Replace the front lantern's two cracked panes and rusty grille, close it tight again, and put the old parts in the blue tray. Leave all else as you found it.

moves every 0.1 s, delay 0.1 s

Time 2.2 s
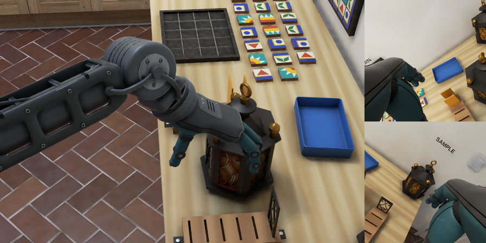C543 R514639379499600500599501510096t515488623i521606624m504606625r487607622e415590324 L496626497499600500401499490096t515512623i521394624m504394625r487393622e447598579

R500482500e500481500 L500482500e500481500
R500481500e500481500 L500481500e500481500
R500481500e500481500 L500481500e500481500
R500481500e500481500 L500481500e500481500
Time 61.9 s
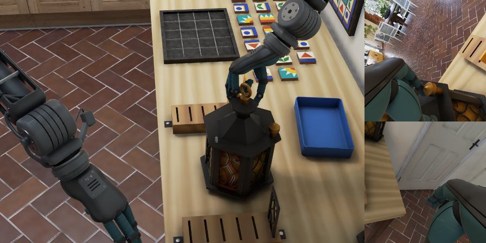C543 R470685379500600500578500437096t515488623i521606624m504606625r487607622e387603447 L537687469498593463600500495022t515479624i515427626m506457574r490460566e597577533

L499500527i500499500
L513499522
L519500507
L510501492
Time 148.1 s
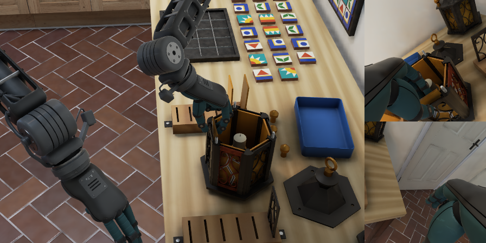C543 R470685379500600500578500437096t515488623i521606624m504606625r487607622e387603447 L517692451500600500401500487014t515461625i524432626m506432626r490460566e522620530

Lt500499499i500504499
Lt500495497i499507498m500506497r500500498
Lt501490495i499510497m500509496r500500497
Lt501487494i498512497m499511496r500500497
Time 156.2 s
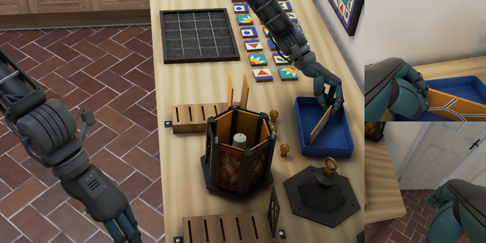C543 R470685379500600500578500437096t515488623i521606624m504606625r487607622e387603447 L601726503496576435400500506000t516449621i524438625m506439625r490457556e528619533

L498501501t500498500i500501500m500501500
L497501502t500501500i500499500m500499500
L495501502t500503500i500497500m500497500
L493501501t500505500i500495500m500495500
L492501501t500527502i500485499m500486500r500501502
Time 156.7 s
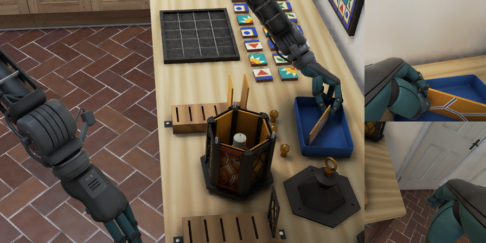C543 R470685379500600500578500437096t515488623i521606624m504606625r487607622e387603447 L600727504496577436400500506002t515452621i524434626m506436625r490457556e527619533

L491500500t500525503i500489500m500490500r500502508
L490500500t500520502i500496500m500495500r500501507
L490500501t500509501r500501508e493498504
L492500501r500500503e494498504
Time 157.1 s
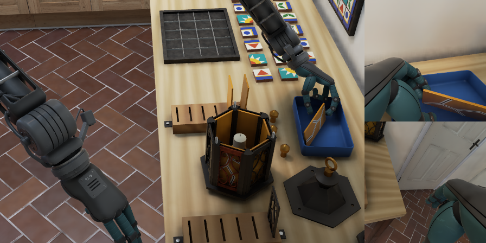C543 R470685379500600500578500437096t515488623i521606624m504606625r487607622e387603447 L596727504496576436400500506036t515476624i524425625m506426625r490459563e524619533

L494499501r500500503e494498503
L496494500r500500501
L498487501t500501500
L500476501
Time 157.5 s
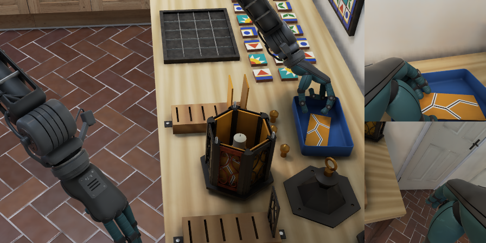C543 R470685379500600500578500437096t515488623i521606624m504606625r487607622e387603447 L594725504496577436400500506037t515479624i524426625m506427625r490459567e521618535

L500467500r500500499
L498467500502499499500
L494471500504499499500
L481474498508498500500
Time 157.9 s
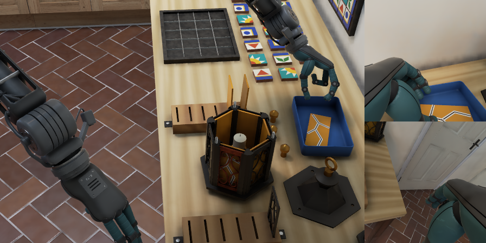C543 R470685379500600500578500437096t515488623i521606624m504606625r487607622e387603447 L593712504497578438400500505038t515480624i524426625m506427625r490459566e512611545

L469475499513497500500
L460476498516497499500
L457476496517497499500e507457542
L455477496517497499500e506465530
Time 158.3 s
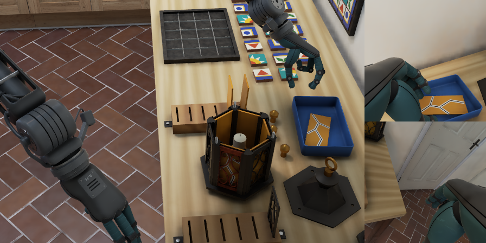C543 R470685379500600500578500437096t515488623i521606624m504606625r487607622e387603447 L578702504499589454400500501038t515480624i524426625m506427625r490459566e506596561

L453479496517496500500e497474517
L453480497518496501500e487482507
L455481497518497501500e478488500
L458482497516497501500e476492495
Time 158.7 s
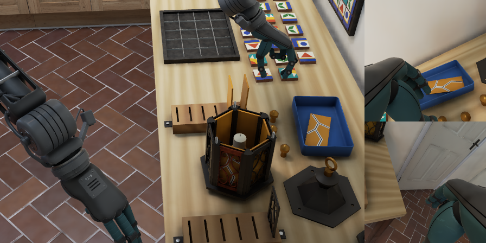C543 R470685379500600500578500437096t515488623i521606624m504606625r487607622e387603447 L558693503501598480400500495038t515480624i524426625m506427625r490459566e505584570

L462484497514497501500e486495497
L473489498511498501500e496498499
L484493499507499501500e499500499
L493497499e499500499
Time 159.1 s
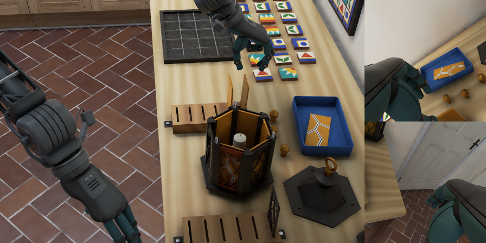C543 R470685379500600500578500437096t515488623i521606624m504606625r487607622e387603447 L544687503500600498400500492038t515480624i524426625m506427625r490459566e498581569

L498499499501500500500e500501500
hold
hold
L500501501
hold
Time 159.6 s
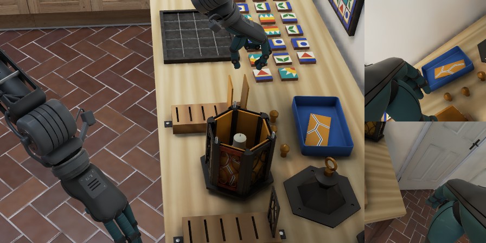C543 R470685379500600500578500437096t515488623i521606624m504606625r487607622e387603447 L543686503500600500400500491038t515480624i524426625m506427625r490459566e498581569

hold
hold
L501505499t500496500i499505500m500504500
L501511499
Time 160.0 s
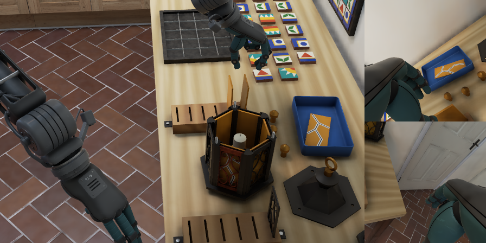C543 R470685379500600500578500437096t515488623i521606624m504606625r487607622e387603447 L543687503500600500400500492038t515480624i524426625m506427625r490459566e498581569

L501517499t500496500i500506500m500505500
L501520499t500497500i500505500m500505500
L501521499t500497500i500505500m500504500
L501521499t500497500i500506500m500505500
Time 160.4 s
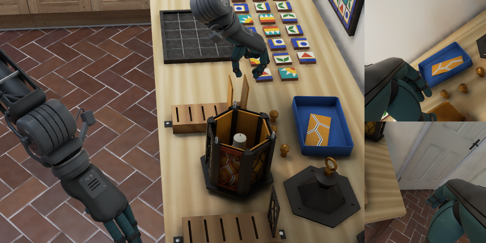C543 R470685379500600500578500437096t515488623i521606624m504606625r487607622e387603447 L543695502500600500400500491025t515474624i524435626m506434625r490459566e499587566

L501518499t500497500i500506500m500505500
L500513499t500496500i500506500m500505500
L500507500t500496500i500506500m500505500
Lt500502500i500506500m500505500
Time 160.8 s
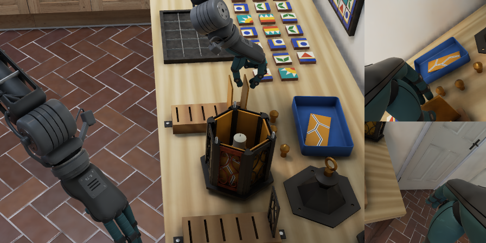C543 R470685379500600500578500437096t515488623i521606624m504606625r487607622e387603447 L544701502500600500400500492016t515471624i524441626m506439625r490459566e500590563

Li500506500m500505500
Li500506499m500505500
Lm500505500
Li500502500m500505500
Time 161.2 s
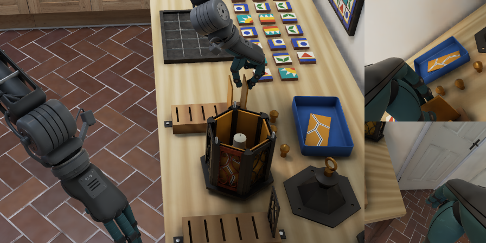C543 R470685379500600500578500437096t515488623i521606624m504606625r487607622e387603447 L544701502500600500400500491011t515473624i524448625m506446625r490459566e500591563

Lt500494499i499502499m500501499
Lt500494500i500501500m500502500
Lt500494500
Lt500496501
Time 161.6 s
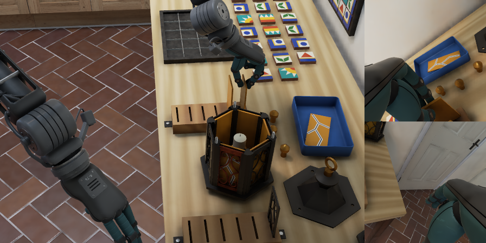C543 R470685379500600500578500437096t515488623i521606624m504606625r487607622e387603447 L544701502500600500400500491003t515468624i524450625m506449625r490459566e500591563

Lt500495500
Lt500497499i499501499m500502499
L500499500t501491497i498505498m500505497r500500498
L500496500t501486495i498508497m499508496r500500497
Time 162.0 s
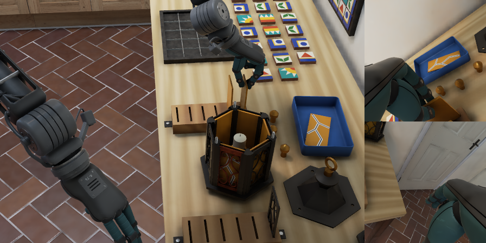C543 R470685379500600500578500437096t515488623i521606624m504606625r487607622e387603447 L544701502500600500400500492001t515466624i524450625m506450625r490459566e500591563

L500491500t501484495i498508497m499508496r500500497
L500487501i498508497m499508496r500500497
L500481502r500500497
L501476504r500500497
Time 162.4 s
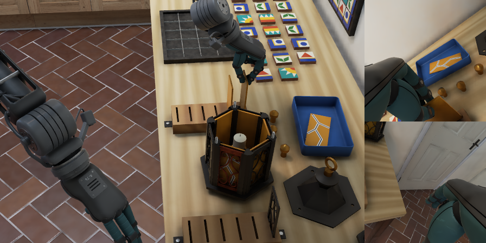C543 R470685379500600500578500437096t515488623i521606624m504606625r487607622e387603447 L544697502500600500400500492000t515465624i524451625m506451625r490459562e500588565

L502474508t501484494r500500497
L503473510e524481521
L506472509r500499497e557483528
L510469508e577484525
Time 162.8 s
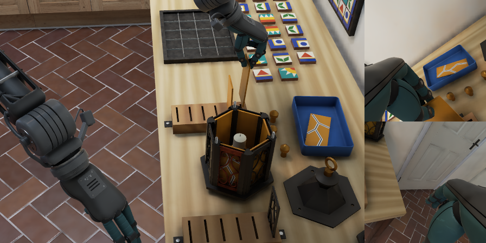C543 R469685379500600500578500437096t515488623i521606624m504606625r487607622e387603447 L544685506500600500400500491000t515465624i524451625m506451625r490459558e503581572

L515470501501499500500e572489514
L519473489r500499499e557498502
L524477475e539509494
L527481464501499500500e520522487
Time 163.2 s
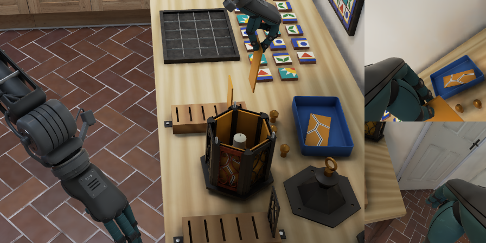C543 R470685379500600500578500437096t515488623i521606624m504606625r487607622e387603447 L552673504500600501400500491000t515465624i524451625m506451625r490458556e532576578

L528485457e504533481
L528488453501500501500e494541475
L527490452501500500500e496544469
L525490451
